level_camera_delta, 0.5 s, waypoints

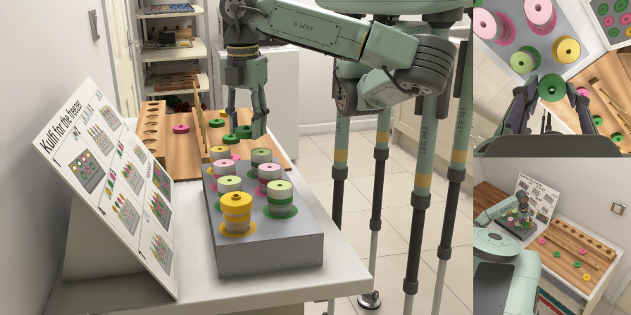R 7 290 893, 1 100 1, -85 0 53, 50. Base. Camera 1296, -2 37 93, 100 4 0

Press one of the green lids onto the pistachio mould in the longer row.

R467479321499500501490 B500500500
